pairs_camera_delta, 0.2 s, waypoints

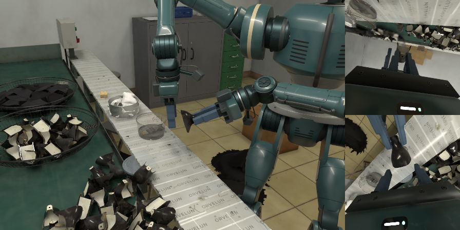R 0 10 851, 9 90 42, -5 42 -90, 62. L 72 9 846, -90 38 20, 0 45 -89, 19. Camera 1278, 1 -91 -42

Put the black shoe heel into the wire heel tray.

R: position x=+0 y=+0 z=+0 rotation rx=+0.0 ry=-0.1 rz=+0.0 | L: position x=-5 y=+2 z=+0 rotation rx=-1.3 ry=+0.6 rz=+1.2 grip=-18
